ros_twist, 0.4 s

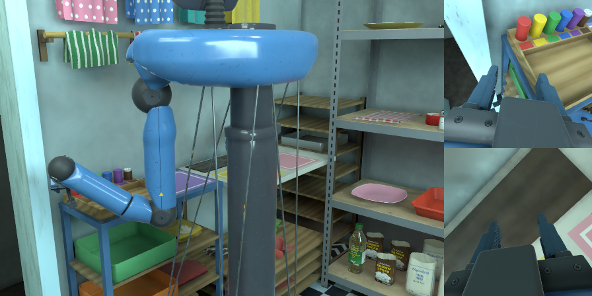R 491 -613 802, 41 -28 -87, -58 -82 0, 58. L 404 332 856, 73 -43 -53, -51 -86 0, 60. Base. Camera -889 970 1323, 66 -71 -24, -74 -68 -1

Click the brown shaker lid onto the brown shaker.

right_twist: {linear: {x: -0.014, y: -0.219, z: -0.011}, angular: {x: 0.00, y: -0.01, z: -0.39}}
right_gripper: {position: 0.058}
left_twist: {linear: {x: 0.000, y: 0.000, z: 0.000}, angular: {x: 0.00, y: 0.00, z: 0.00}}
left_gripper: {position: 0.060}
cmd_vel: {linear: {x: 0.000, y: 0.000}, angular: {z: 0.000}}
